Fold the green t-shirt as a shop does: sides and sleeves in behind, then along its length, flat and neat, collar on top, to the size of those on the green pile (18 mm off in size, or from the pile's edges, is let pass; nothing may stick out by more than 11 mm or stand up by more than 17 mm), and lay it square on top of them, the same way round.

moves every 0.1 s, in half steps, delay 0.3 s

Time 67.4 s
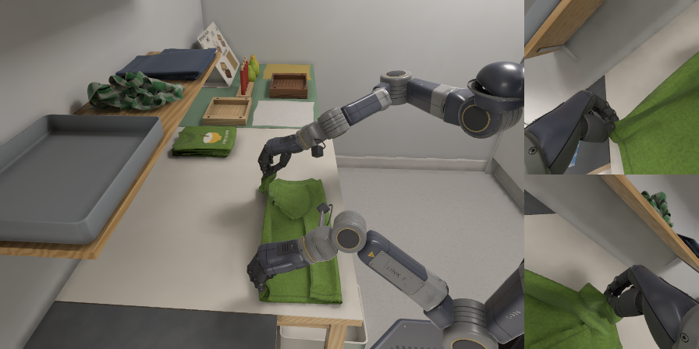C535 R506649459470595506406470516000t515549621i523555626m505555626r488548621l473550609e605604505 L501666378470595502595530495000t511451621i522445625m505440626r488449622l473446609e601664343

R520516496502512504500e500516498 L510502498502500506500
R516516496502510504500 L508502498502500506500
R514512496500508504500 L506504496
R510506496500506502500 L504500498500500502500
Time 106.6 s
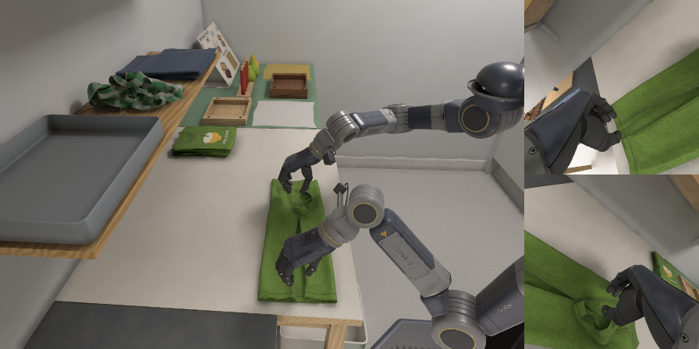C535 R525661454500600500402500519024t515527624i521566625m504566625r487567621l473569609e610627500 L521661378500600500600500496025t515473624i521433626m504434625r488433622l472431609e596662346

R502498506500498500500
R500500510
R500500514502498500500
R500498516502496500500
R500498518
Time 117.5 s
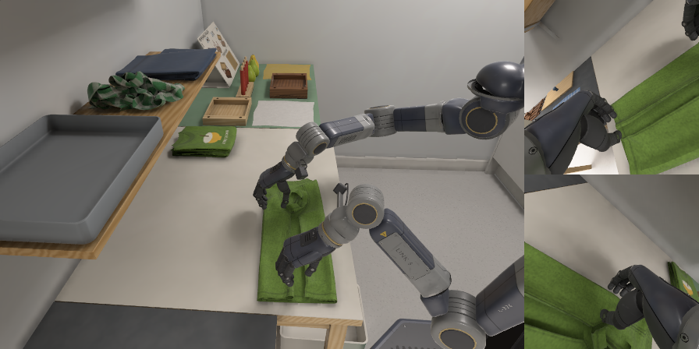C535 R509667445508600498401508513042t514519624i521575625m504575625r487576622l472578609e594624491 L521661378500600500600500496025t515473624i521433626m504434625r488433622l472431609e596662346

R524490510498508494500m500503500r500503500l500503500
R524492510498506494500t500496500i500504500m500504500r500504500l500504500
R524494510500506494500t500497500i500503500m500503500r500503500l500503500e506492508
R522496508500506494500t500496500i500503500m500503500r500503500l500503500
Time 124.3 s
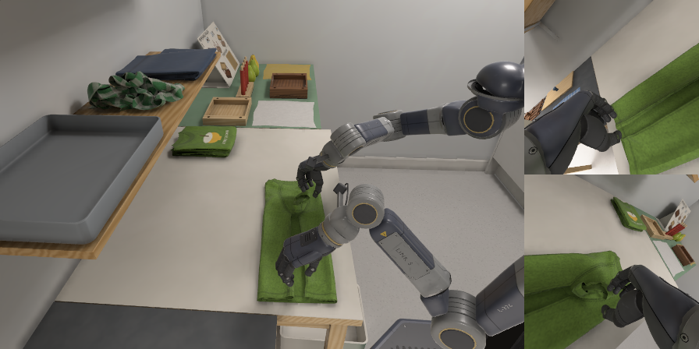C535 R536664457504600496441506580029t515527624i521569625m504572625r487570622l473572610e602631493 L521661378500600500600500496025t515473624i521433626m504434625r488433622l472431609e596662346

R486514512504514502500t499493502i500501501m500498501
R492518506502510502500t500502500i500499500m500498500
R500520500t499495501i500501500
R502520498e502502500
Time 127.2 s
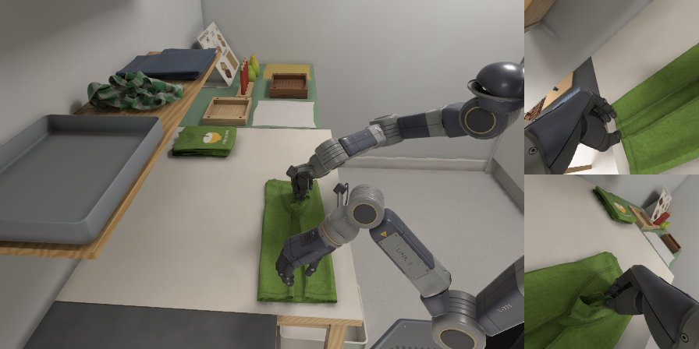C535 R530673462500600500456500590000t515540626i521554627m504550627r487550622l472550609e599633490 L521661378500600500600500496025t515473624i521433626m504434625r488433622l472431609e596662346

Rt506545475i497474487m502486492
Ri498473487
Rm503488493
Rt506539477
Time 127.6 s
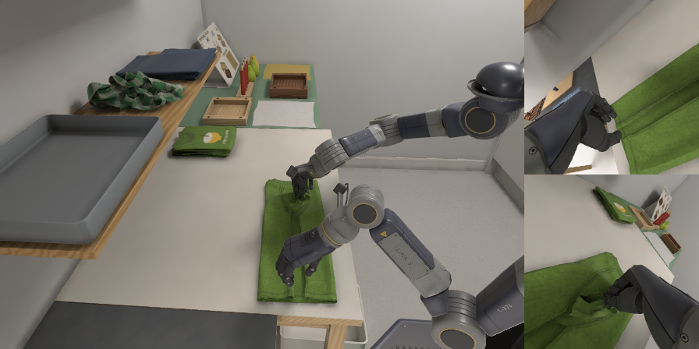C535 R530673462500600500456500590000t515545625i522553626m502548626r487547622l472549609e599633490 L521661378500600500600500496025t515473624i521433626m504434625r488433622l472431609e596662346

R502496498
R502492498
R502490500
R504488500
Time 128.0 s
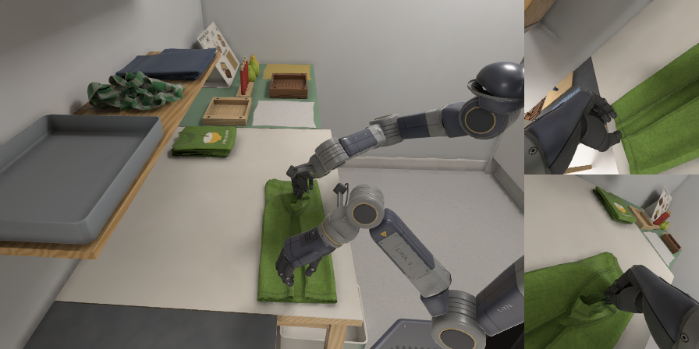C535 R530673462500600500456500590000t515548624i523553627m504549627r487547622l472549609e599633490 L521661378500600500600500496025t515473624i521433626m504434625r488433622l472431609e596662346

R508486500
R508486500
R508488500
R510492500
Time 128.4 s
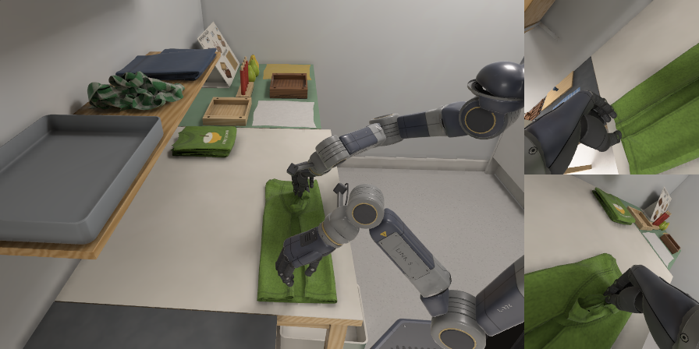C535 R530671462500600500456500590000t515548624i523553627m504549627r487547622l472549609e599632490 L521661378500600500600500496025t515473624i521433626m504434625r488433622l472431609e596662346

R512494500
R512496498
R514496498
R514496498
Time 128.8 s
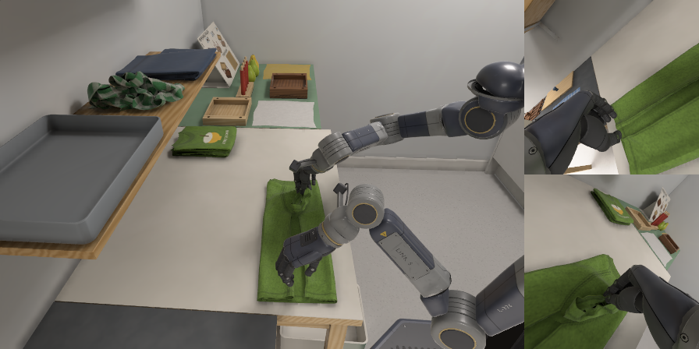C535 R532669463500600500456500590000t515548624i523553627m504549627r487547622l472549609e600632491 L521661378500600500600500496025t515473624i521433626m504434625r488433622l472431609e596662346

R514496500
R512498500
R510498498
R508498498
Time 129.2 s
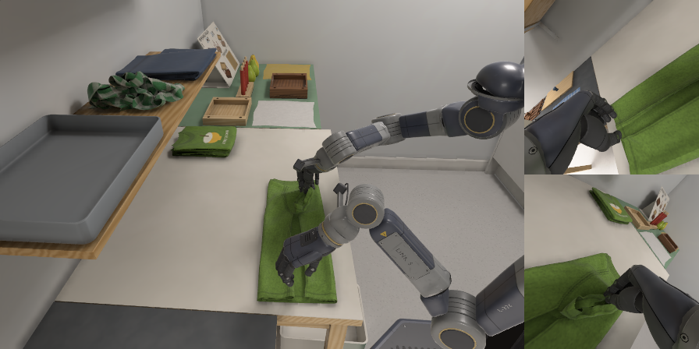C535 R534668463500600500456500590000t515548624i523553627m504549627r487547622l472549609e601633492 L521661378500600500600500496025t515473624i521433626m504434625r488433622l472431609e596662346

hold
hold
hold
hold
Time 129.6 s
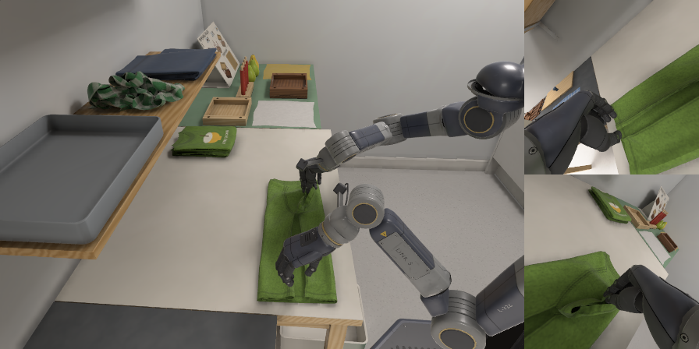C535 R536668463500600500456500590000t515548624i523553627m504549627r487547622l472549609e602633492 L521661378500600500600500496025t515473624i521433626m504434625r488433622l472431609e596662346

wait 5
R502498498500496500500e502492506
R502500498498488500500
R502500498496480498500
R502500498496474496500
R500500498494468496500
R500500498494466496500
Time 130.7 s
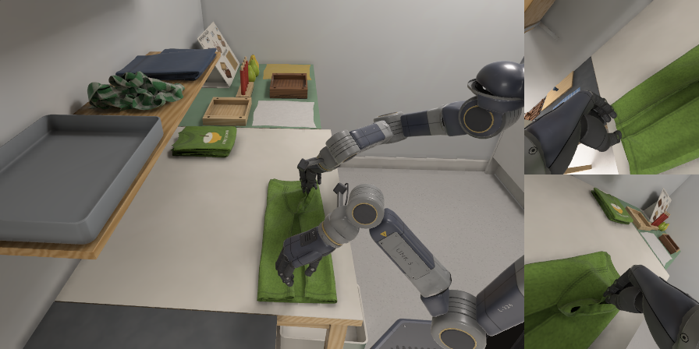C535 R536668463500600499452501588000t515548624i523553627m504549627r487547622l472549609e603632493 L521661378500600500600500496025t515473624i521433626m504434625r488433622l472431609e596662346

R500500498494468496500
R500500498494472496500e520490516
R500500498496478498500
R500498498498484498500
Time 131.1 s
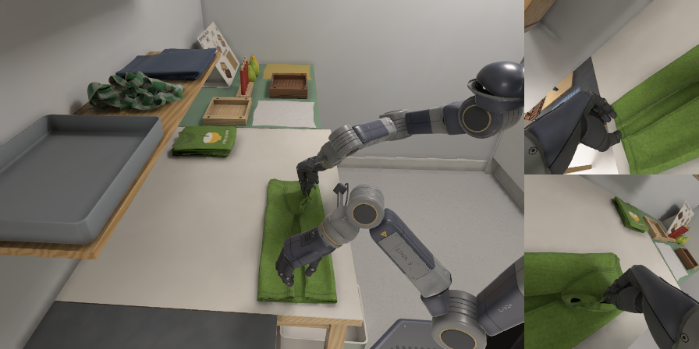C535 R536669462505600496432506573000t515548624i523554627m504549627r487547622l472549609e610631498 L521661378500600500600500496025t515473624i521433626m504434625r488433622l472431609e596662346

R502498498498492500500
hold
hold
hold
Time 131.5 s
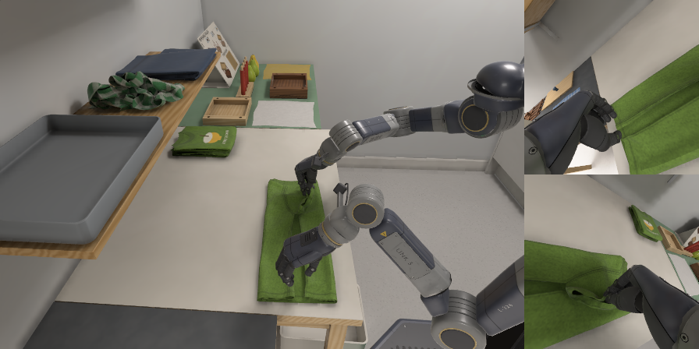C535 R536669462508599494422510562000t515548624i523554627m504549627r487547622l472549609e612630499 L521661378500600500600500496025t515473624i521433626m504434625r488433622l472431609e596662346

R504500496500498498500
R504500496498498496500t504530484i496477490m501489494r500501500
R504498496498498496500t501507495i498492496m500501497r500508500l499506501
R506498496498498496500t500496500i498496498m500501498r500504500l500504500
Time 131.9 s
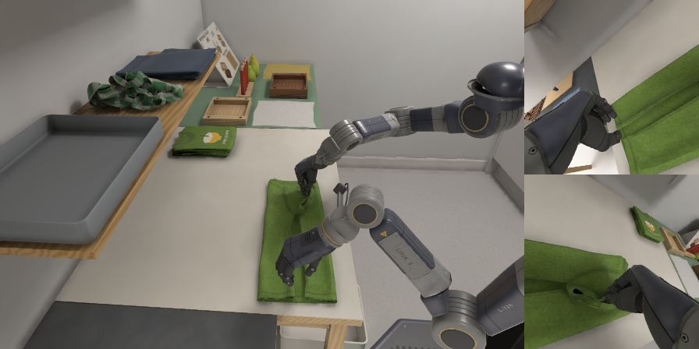C535 R536669462508599493422510561000t515548624i523554627m504549627r487547622l472549609e613630499 L521661378500600500600500496025t515473624i521433626m504434625r488433622l472431609e596662346

R506500496498498498500t500485500i499505498m500511499r501508500l500509500
R506500496498498498500t500488501i498500498m501506500r500503500l501504500
R506500494498498496500t500481501i498508498m501513500r500510500l501510500
R504498494498498496500t500493500i499505500m500505500r500506500l501506500
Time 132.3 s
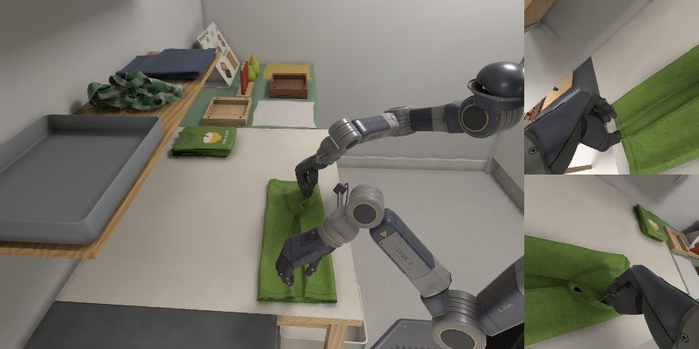C535 R537669461511599492421514560000t515545623i522556626m504553625r488553622l472555609e612630499 L521661378500600500600500496025t515473624i521433626m504434625r488433622l472431609e596662346

R504498496t500493500i500508501m500507500r500509500l500508500
R506500496498498498500l500506500
hold
hold
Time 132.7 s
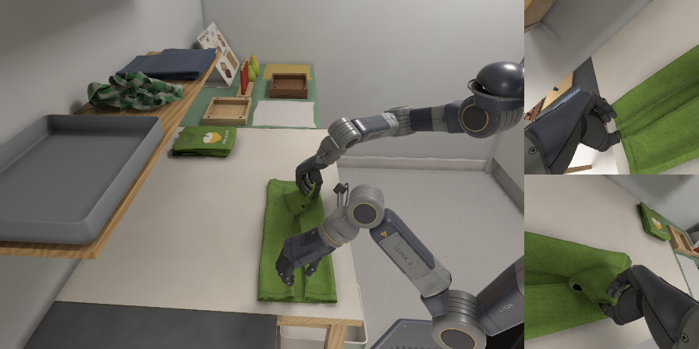C535 R537669461513599490420516558017t515530624i521562625m504563625r488561622l473563609e612630499 L521661378500600500600500496025t515473624i521433626m504434625r488433622l472431609e596662346

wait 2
R504498496
R506500496
R510500494
R514500492502498500500
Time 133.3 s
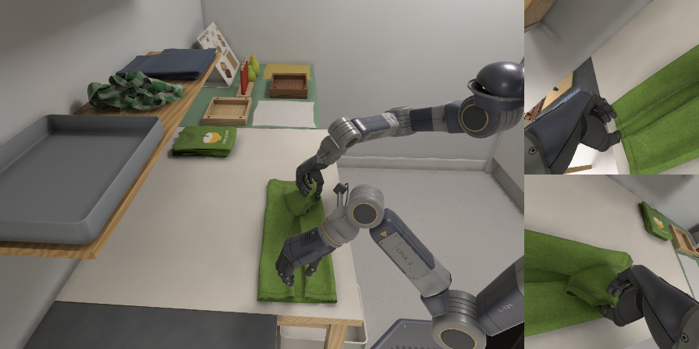C535 R538670460514598490420518558023t515527624i521565626m504566625r487566622l473568609e613630499 L521661378500600500600500496025t515473624i521433626m504434625r488433622l472431609e596662346

R516502492
R518502492
R518502490
R520502490e506500502
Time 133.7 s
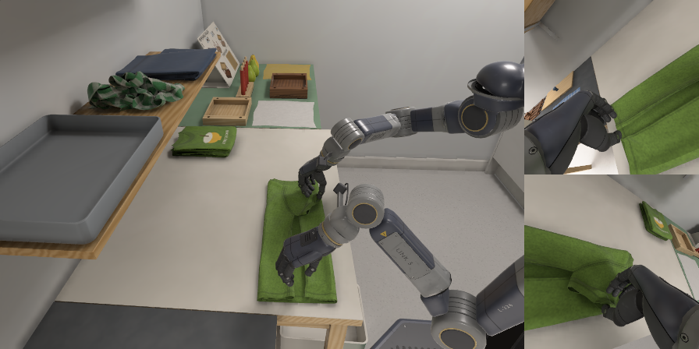C535 R540670459514599491420517557023t515527624i521565626m504566625r487566622l473568609e613630499 L521661378500600500600500496025t515473624i521433626m504434625r488433622l472431609e596662346

R520502490
R520500490
R520500490
R520500490
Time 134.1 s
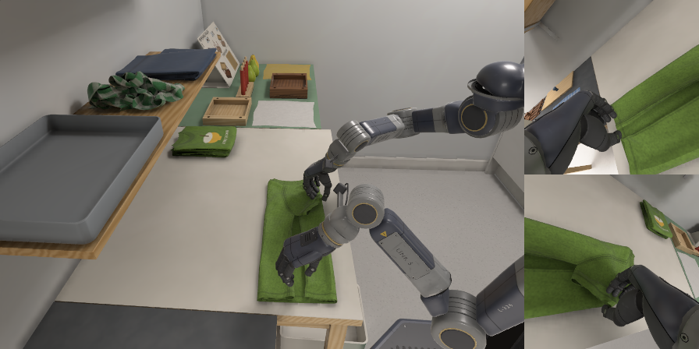C535 R544671458514599491420517557023t515527624i521565626m504566625r487566622l473568609e615631500 L521661378500600500600500496025t515473624i521433626m504434625r488433622l472431609e596662346

R516500492
R512496494
R510488496502498502500
R508480496502494504500
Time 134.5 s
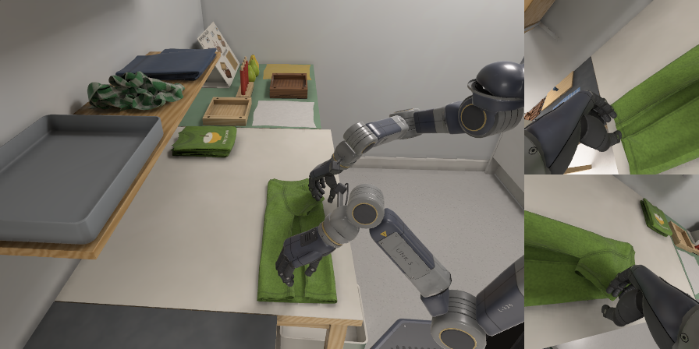C535 R548671456514599491420517557023t515527624i521565626m504566625r487566622l473568609e618633500 L521661378500600500600500496025t515473624i521433626m504434625r488433622l472431609e596662346

R506478498502494504500
R504480498502494504500i500501500
R500484498502492504500
R498486500502490502500
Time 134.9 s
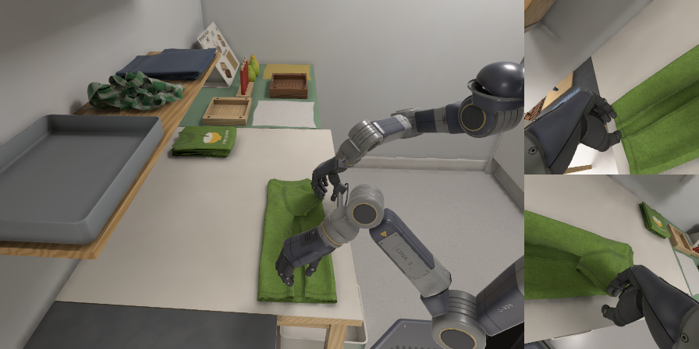C535 R550669456513599492418515555023t515527624i521565626m504566625r487566622l473568609e618632500 L521661378500600500600500496025t515473624i521433626m504434625r488433622l472431609e596662346

R496486504502490502500e502484510
R494486504502488504500r500501500
R492488506502488504500
R490488508502488504500
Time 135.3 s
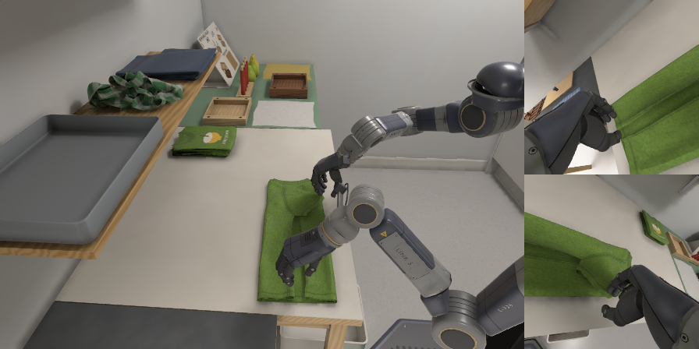C535 R549665456511599494414512550024t515527624i521566626m504566625r487566622l473568609e619631501 L521661378500600500600500496025t515473624i521433626m504434625r488433622l472431609e596662346

R486490510502490504500
R484490510502490502500m500501500l500501500
R484492510502490502500
R486494510502492504500
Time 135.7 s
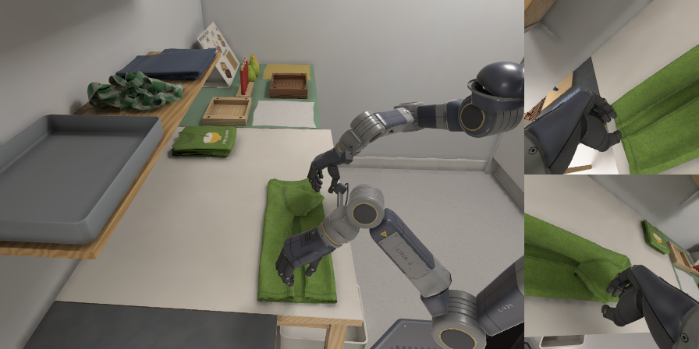C535 R547663458509600496410509542024t515527624i521566626m504566625r487567622l473568609e620628503 L521661378500600500600500496025t515473624i521433626m504434625r488433622l472431609e596662346

R490496508500494502500
R492496504500496502500
R496498502
hold
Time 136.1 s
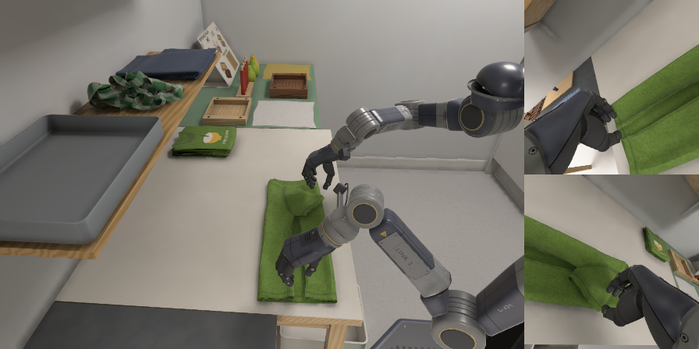C535 R543662460507600498407507536024t515527624i521566626m504567625r487567622l472569609e621626504 L521661378500600500600500496025t515473624i521433626m504434625r488433622l472431609e596662346

hold
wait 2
R498498498500498500500t500499500i500501500r500501500
R494498498500496500500t500498500i500502500m500501500r500502500l500502500
R490498500502496502500
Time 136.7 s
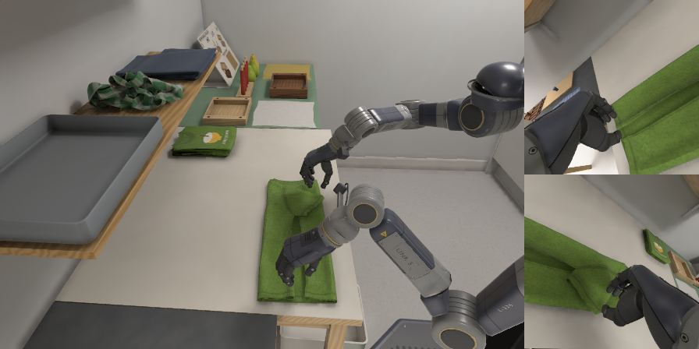C535 R542662461506600498407507535024t515527624i521566626m504567625r487567622l472569609e621626504 L521661378500600500600500496025t515473624i521433626m504434625r488433622l472431609e596662346

R486500504502494502500t500497500i500503500m500503500r500503500l500503500
R484500504500494502500
R480500504500492502500t500497500i500503500m500503500r500503500l500503500
R480500504500492504500
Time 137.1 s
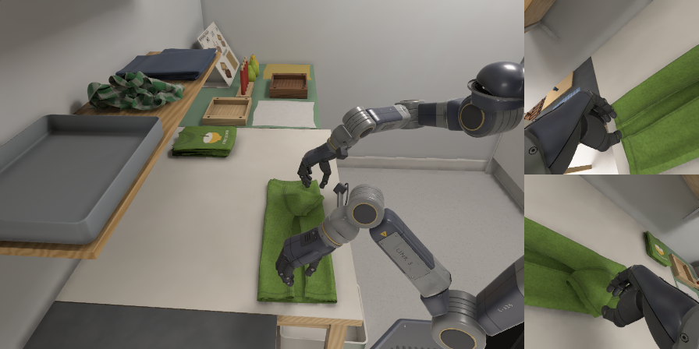C535 R540662461506600499406506533027t515526624i521568626m504568625r487569622l472571609e621626504 L521661378500600500600500496025t515473624i521433626m504434625r488433622l472431609e596662346

R480500502500492504500t500497500i500503500m500503500r500503500l500503500e494492502
R482502502502492504500
R482502502502492502500t500497500i500503500m500503500r500503500l500503500
R482502502500492502500
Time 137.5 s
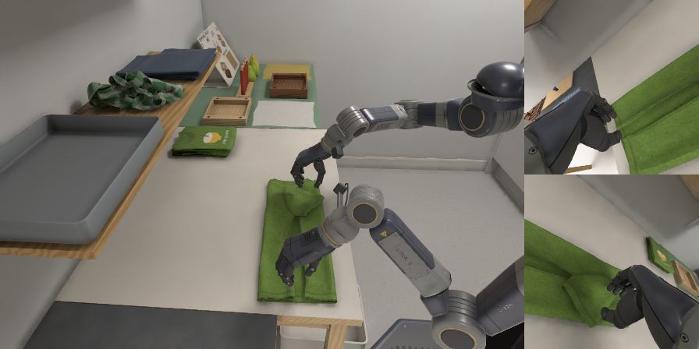C535 R535662463504600499404504526035t515522624i521572626m504572625r487572622l472574609e620625504 L521661378500600500600500496025t515473624i521433626m504434625r488433622l472431609e596662346

R482502502500492504500t500497500i500503500m500503500r500502500l500503500
R482504502500492504500
R482504500502492504500t500497500i500502500m500502500r500502500l500502500
R482504502502492502500
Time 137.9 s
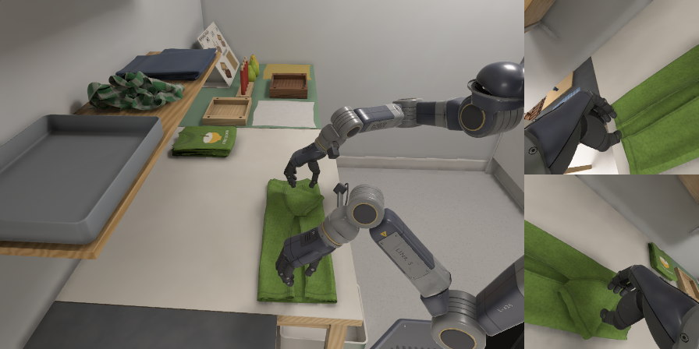C535 R531663464503600500402503521040t515520624i521575626m504575625r487575622l472577609e619625504 L521661378500600500600500496025t515473624i521433626m504434625r488433622l472431609e596662346

R484504502500492502500
R482504502500494502500
R480508500500496500500
R480512500500496500500
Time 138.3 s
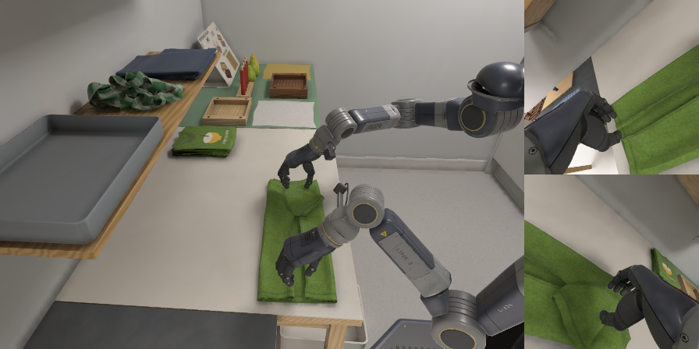C535 R526664464501600500401501515045t515517624i521577626m504577625r487577622l472579609e617625504 L521661378500600500600500496025t515473624i521433626m504434625r488433622l472431609e596662346

R484514502500496500500
R490514500500496502500
R496516498500496502500
R500520498e500504498
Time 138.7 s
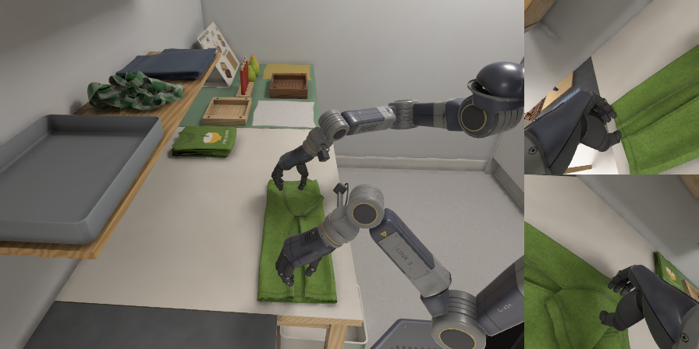C535 R522667465501600500401501511045t515517624i521577626m504577625r487577622l472579609e615625503 L521661378500600500600500496025t515473624i521433626m504434625r488433622l472431609e596662346

R502524498
R502520498
R502514498
R498508500
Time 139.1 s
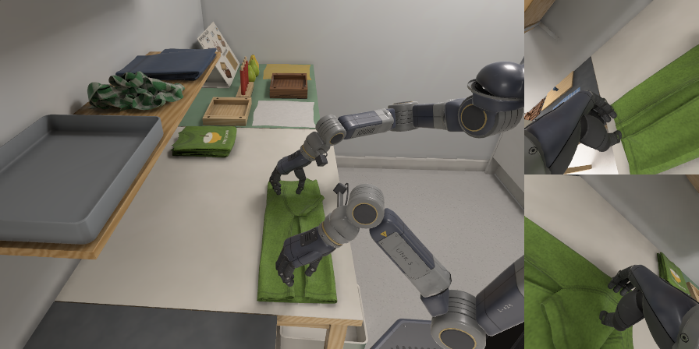C535 R521671465500600500400500509045t515517624i521577626m504577625r487577622l472579609e615627502 L521661378500600500600500496025t515473624i521433626m504434625r488433622l472431609e596662346

R494502500
R486498500
R480498502
R478498504
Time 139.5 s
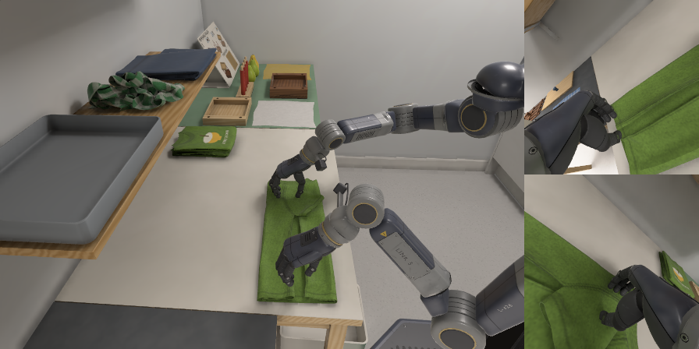C535 R520674465500600500400500509045t515516624i521577626m504577625r487577622l472579609e616628502 L521661378500600500600500496025t515473624i521433626m504434625r488433622l472431609e596662346

R480498502
R484498502
R488498500
hold
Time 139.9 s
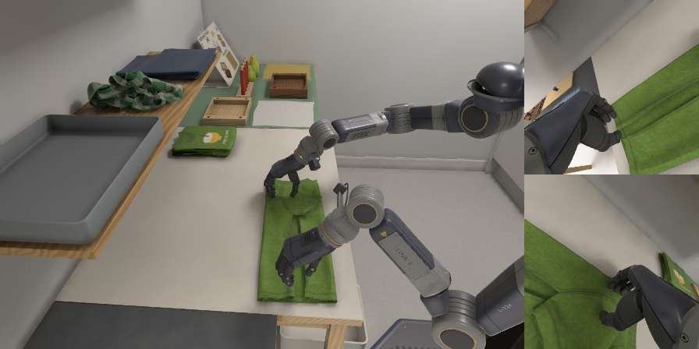C535 R516674466500600500400500509045t515516624i521577626m504577625r487577622l472579609e612628501 L521661378500600500600500496025t515473624i521433626m504434625r488433622l472431609e596662346

hold
hold
R502502500502500504500t501504500i500497500m500499500r500494500l500493500
R500504500502502506500t501509499i500495499m500498499
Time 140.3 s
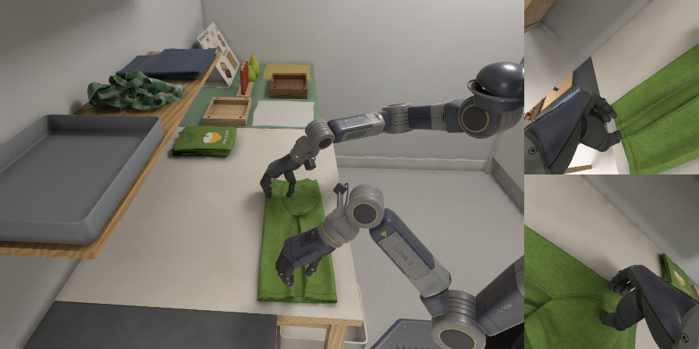C535 R513674466500600500400500509045t515516624i521577626m504577625r487577622l472579609e610627500 L521661378500600500600500496025t515473624i521433626m504434625r488433622l472431609e596662346

R496502500t501513498i500493499m500496499r500495500
R492498500500500502500t500509499r500497500l500498500
R486498500t500503500r500497500l500498500
R482498502t500499501m500498500r500496500l500497500e482490498
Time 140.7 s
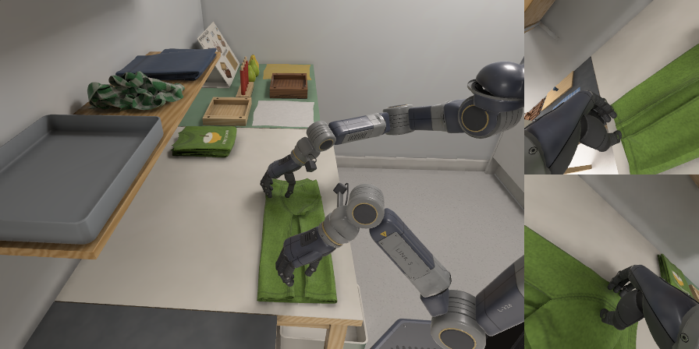C535 R513675467497600501401497510037t515522624i521573625m504575625r487572622l472573609e611628500 L521661378500600500600500496025t515473624i521433626m504434625r488433622l472431609e596662346

R488496500t500498501l500497500
R496492500r500497500l500497500
R500486498500500498500t500499500
R500482498500500496500t500499500
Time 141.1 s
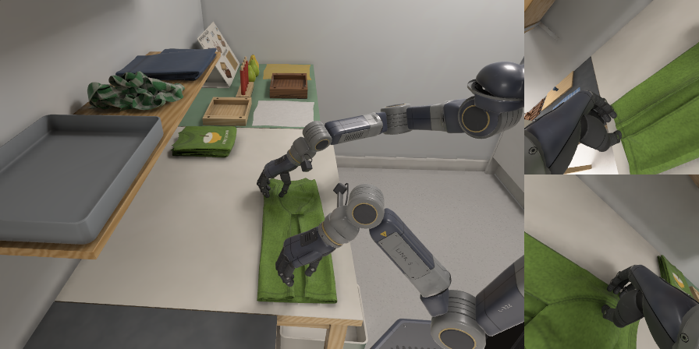C535 R510675467497600501401497510029t515527624i521569625m504572624r487568622l472570609e609628499 L521661378500600500600500496025t515473624i521433626m504434625r488433622l472431609e596662346

R500478498500500496500t500493501i500505501m500503501r500509500l501509500
R500476498i500506501m500504501r500510500
R502482498500498498500
R502490498t500498500
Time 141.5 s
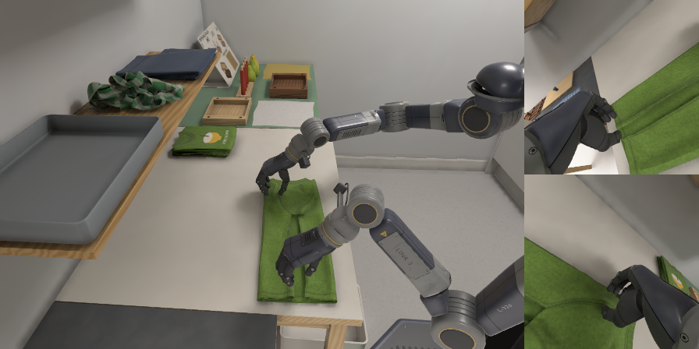C535 R509672467499600500400499510031t515525624i521570625m504572624r487566622l472568609e607626499 L521661378500600500600500496025t515473624i521433626m504434625r488433622l472431609e596662346

hold
hold
R502494494500496500500t500501500i500499500m500499500r500499500l500499500 L504498498500504500500
R502490488500492500500t500502500i500498500r500498500 L506498496500510500500
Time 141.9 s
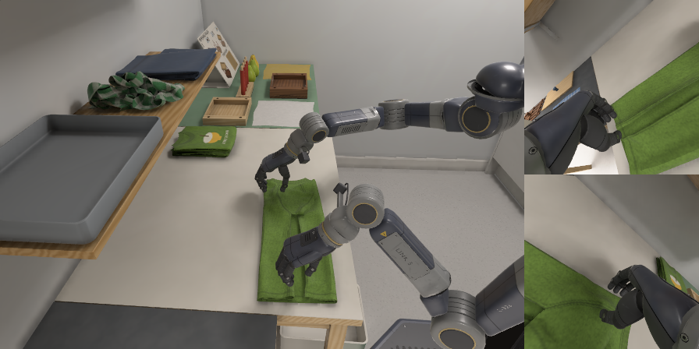C535 R509669467500600500400500509041t515519625i521575626m504575625r487576622l473577609e606624500 L521661378500600500600500496025t515473624i521433626m504434625r488433622l472431609e596662346

R500484480500488500500t500501500m500498500 L508498496500514500500
R500480472500482500500t500501500m500499500r500498500l500498500 L508496496500518500500
R500476468500478500500i500499500m500498500l500499500 L510496494502524500500
R501474464500476502500m499500500r500499500l500498500 L512498494502528500500m500499500
R501476460500476502500t500505499i500496499m500499500r500499500 L512498494500528500500
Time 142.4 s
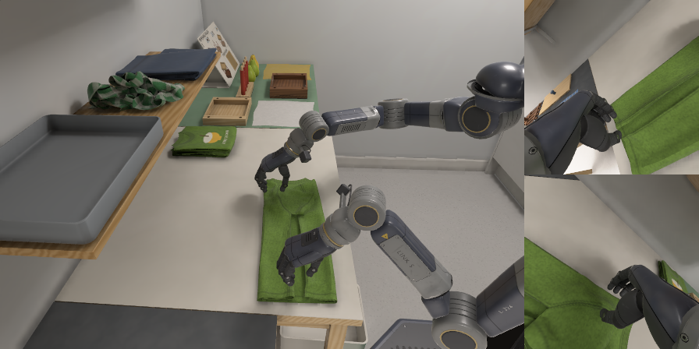C535 R509667464500600500400500502038t515520625i521573626m504574625r487574622l473576609e605622500 L522661378500600500599500488025t515473624i521433626m504434625r488433622l472431609e597663345

R501478458500476500500t500501500i500499500r500499500 L512498494500528500500
R499480456500476500500t500505499i500497499m500498499r500499500e478484494 L512498496500528500500
R499482456500474500500t499500500i500499500m500498500r500498500l500499500 L512498496500528500500
R499486456500474500500t500504500i500498500m500499500 L514498494500528500500
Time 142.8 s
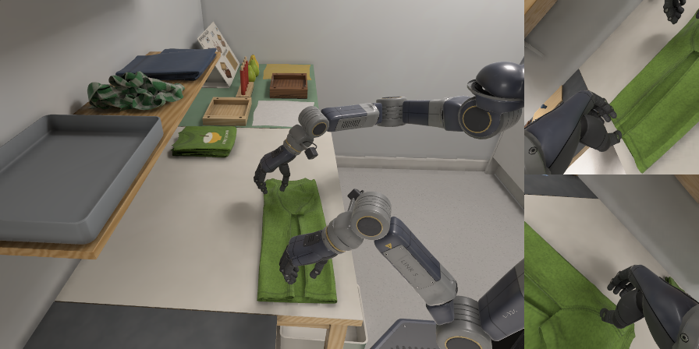C535 R509662456500600500401500484034t515523624i521571625m504573625r487572622l473574609e602620499 L524660377500600500595500468025t515473624i521433626m504433625r488433622l472431609e598663343

R499490454498476500500t500499500i500500501m500498500l500498500 L514498494500526500500t500501500r500499500l500499500
R499494450500476500500t500504500i500499500m500499500l500499500 L512500496502526500500
R499498448500474500500t500499500m500501500l500499500 L512500496502526500500
R497498446500472500500i501500500m500499500 L512500494500524500500
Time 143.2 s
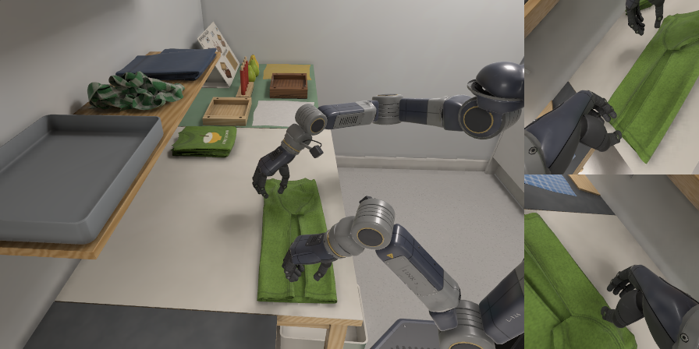C535 R508659448500600500406500467031t515524624i521570625m504571625r487571622l473573609e599618498 L526660377500600500587500451025t515473624i521433626m504433625r488433622l472431609e598663342

R497498444500472500500i500501500e468494478 L512500496500522500500
R497500442500472500500e468494476 L512500496500522500500
R497500438500472500500i500499500m500501500r500499500e466500470 L512500496500524500500
R497498436500472500500i500499500m500500501e464500465 L514500496500524500500
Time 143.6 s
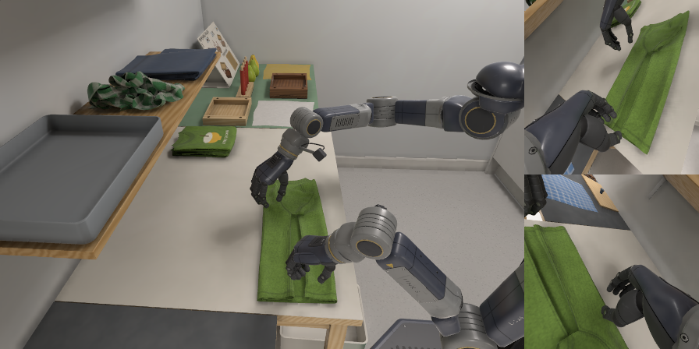C535 R507658436500600500415500447030t515525624i521569625m504570625r487570622l473572609e592618493 L529660376500600500574500433026t515474624i521433626m504433625r487432622l472430609e598664340

R497500434500472500500e466498466 L514500494500524500500i500499500
R495500434500474502500m500499500e465496461 L512500494500522500500
R495500434500474502500l500499500e465498457 L512502496500522500500
R495500434498472500500t500501500e465500453 L512502496500524500500
